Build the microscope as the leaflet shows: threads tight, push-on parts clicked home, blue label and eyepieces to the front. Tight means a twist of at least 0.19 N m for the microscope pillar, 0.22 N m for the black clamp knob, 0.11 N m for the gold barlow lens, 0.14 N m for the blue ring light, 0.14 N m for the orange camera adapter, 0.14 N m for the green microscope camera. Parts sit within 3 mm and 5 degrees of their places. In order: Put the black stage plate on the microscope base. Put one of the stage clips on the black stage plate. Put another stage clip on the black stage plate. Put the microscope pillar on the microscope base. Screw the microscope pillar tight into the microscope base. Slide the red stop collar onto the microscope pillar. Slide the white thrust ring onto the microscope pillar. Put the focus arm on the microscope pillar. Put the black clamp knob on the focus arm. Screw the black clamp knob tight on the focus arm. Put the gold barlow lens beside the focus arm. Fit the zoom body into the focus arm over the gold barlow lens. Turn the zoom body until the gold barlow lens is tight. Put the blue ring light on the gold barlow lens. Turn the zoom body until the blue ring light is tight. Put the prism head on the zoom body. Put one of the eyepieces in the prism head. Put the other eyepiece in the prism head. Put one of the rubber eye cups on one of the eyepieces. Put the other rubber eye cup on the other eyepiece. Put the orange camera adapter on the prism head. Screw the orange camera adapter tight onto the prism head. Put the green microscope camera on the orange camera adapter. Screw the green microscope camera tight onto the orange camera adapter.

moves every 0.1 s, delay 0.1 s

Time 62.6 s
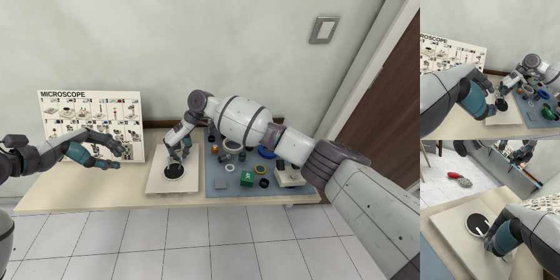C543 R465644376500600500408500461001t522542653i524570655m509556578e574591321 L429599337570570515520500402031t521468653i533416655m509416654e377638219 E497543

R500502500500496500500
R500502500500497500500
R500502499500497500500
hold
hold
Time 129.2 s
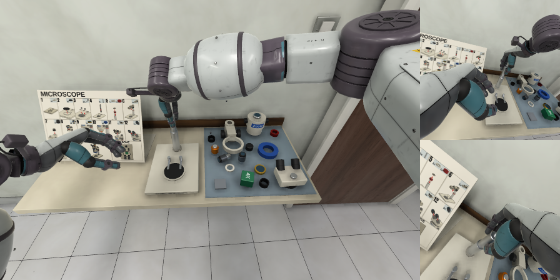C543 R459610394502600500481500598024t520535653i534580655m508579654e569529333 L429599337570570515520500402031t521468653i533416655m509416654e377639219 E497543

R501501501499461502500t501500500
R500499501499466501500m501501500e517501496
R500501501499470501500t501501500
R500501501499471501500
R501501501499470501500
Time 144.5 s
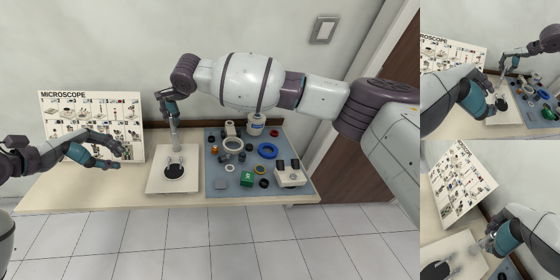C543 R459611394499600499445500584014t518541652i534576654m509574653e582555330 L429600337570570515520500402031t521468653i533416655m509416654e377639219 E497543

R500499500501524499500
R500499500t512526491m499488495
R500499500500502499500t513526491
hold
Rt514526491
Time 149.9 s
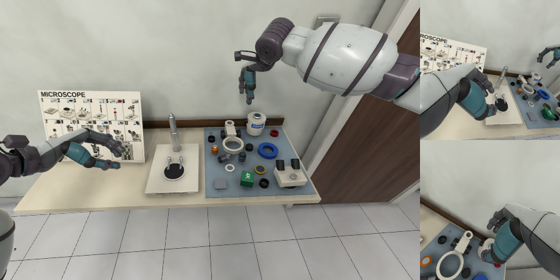C543 R536592413500600500493500600060t521518653i534598654m509598654e624547310 L429599337570570515520500402031t521468653i533416655m509416654e377639219 E497543

R545530511e518513483
R541535511501499500500e515513485
R538539510500499500500
R537541509500498500500
R536541509
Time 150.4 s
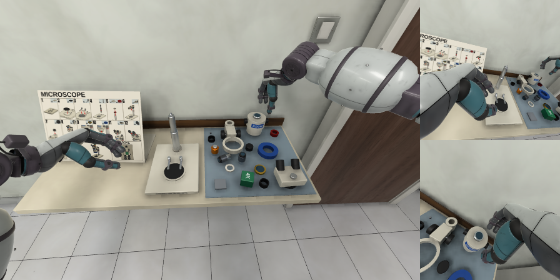C543 R560609419500600499490501599060t521518653i534598654m509598654e633553302 L429599337570570515520500402031t521468653i533416655m509416654e377639219 E497543

R536542509501499500500e507514490
R534542508501499500500e504512494
R525541506501499500500
R515538504
R506523502
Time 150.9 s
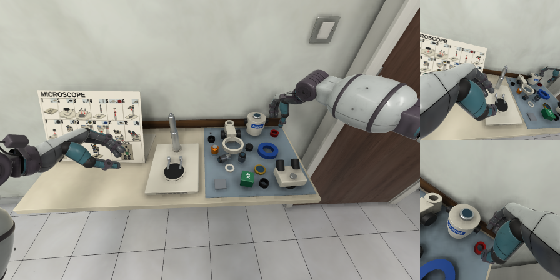C543 R578632423500600500487500599060t521518653i534598654m509598654e635561298 L429599337570570515520500402031t521468653i533416655m509416654e377639219 E497543

R502508500
hold
R500500499
hold
hold
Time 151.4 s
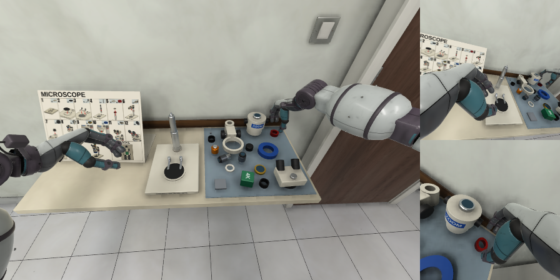C543 R579638424500600500487500599060t521518653i534598654m509598654e635564297 L429599337570570515520500402031t521468653i533416655m509416654e377639219 E497543

R499511499
R499521498
R499525499
R500521501e496505503
R500515500e497503502
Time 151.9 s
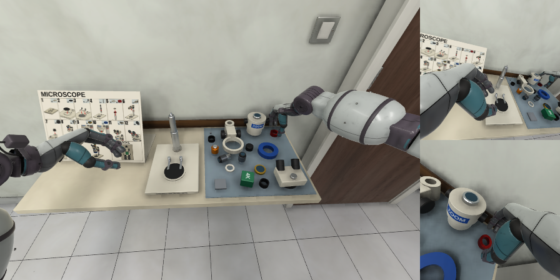C543 R579645423500600500487500599060t521518653i534598654m509598654e634567297 L429599337570570515520500402031t521468653i533416655m509416654e377639219 E497543

R500508500
R499504499500499500500
R500502500
R500500500500500500500
R500500500
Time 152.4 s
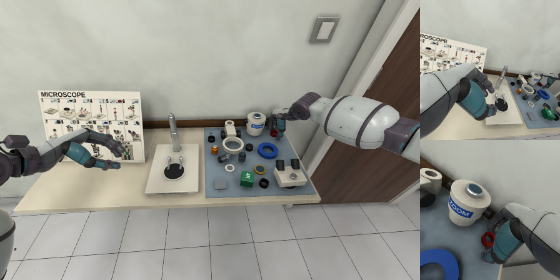C543 R579650423500600500486500599060t521518653i534598654m509598654e633568298 L429600337570570515520500402031t521468653i533416655m509416654e377639219 E497543

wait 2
Rt500502500i500498500m500499500
Rt500506500i500495500m500495500
hold
Rt500505500i500495500m500495500
Rt500504500i500496500m500495500
Rt500504500i500496500m500495500
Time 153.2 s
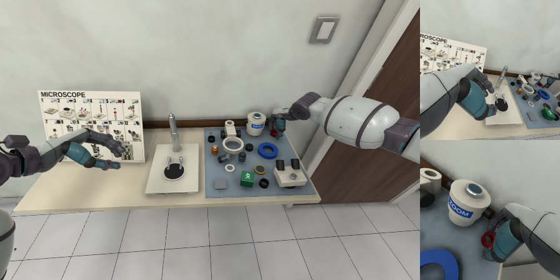C543 R579650423500600500486500599049t521523653i534593654m509593654e633568298 L429600337570570515520500402031t521468653i533416655m509416654e377639219 E497543

Rt500504500i500496500m500495500
Rt500504500i500496500m500495500
Rt500504500i500496500m500495500
Rt500504500i500496500m500495500
Rt500501500i500501500m501500500
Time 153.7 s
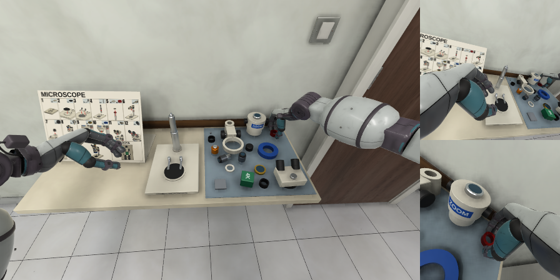C543 R579650423500600500486500599037t521529653i534587654m509585654e633568298 L429600337570570515520500402031t521468653i533416655m509416654e377639219 E497543

R500499500t500506499i499499500m500498499
R500498500t501512497i499496499m500496498
R500495500t501516496i499493498m499493497
R500492500t501514497
R500486500t501514497i499492499m500492498
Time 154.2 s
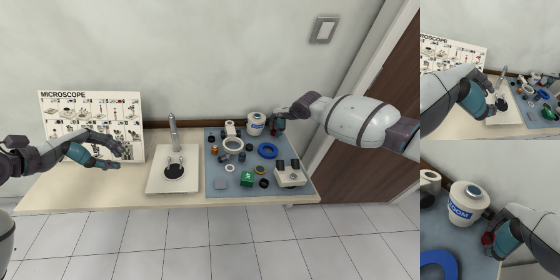C543 R579648423500600500486500599033t522531653i533586654m509585654e633568298 L429600337570570515520500402031t521468653i533416655m509416654e377639219 E497543

R500482500
R500480500t500514497
R500482499
R500488500
R500494500
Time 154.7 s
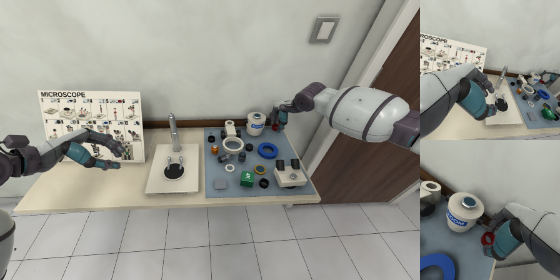C543 R579639423500600500486500599033t522531653i533586655m509584654e635565297 L429600337570570515520500402031t521468653i533416655m509416654e377639219 E497543

hold
hold
hold
R500477500500496500500e504489499
R500454500500493501500e507479499
R500441500500492501500e507476498
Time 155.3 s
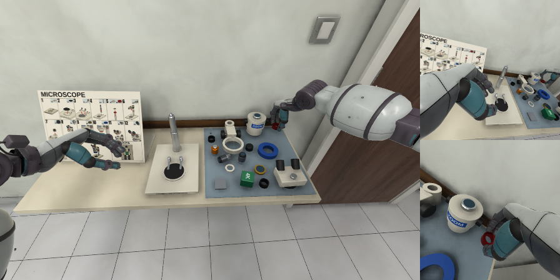C543 R579635423500600500484500599033t521531653i533586655m509584654e636563297 L429600337570570515520500402031t521468653i533416655m509416654e377639219 E497543

R499443499500491501500e505479499
R499443500500491501500e504480499
R497446499499491500500e501481502
R489447497499490500500e498482504
R479450495500488501500e496484506
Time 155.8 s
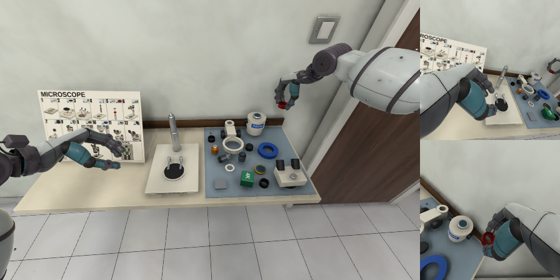C543 R578605423499600501469499595033t521531653i533586655m509584654e639551296 L429599337570570515520500402031t521468653i533416655m509416654e377639219 E497543

R466460492500488501500e493489508
R457472490500489501500e490492511
R450485489499490500500e487495513
R447494488499490500500e486500513
R446500487500491501500e486501513
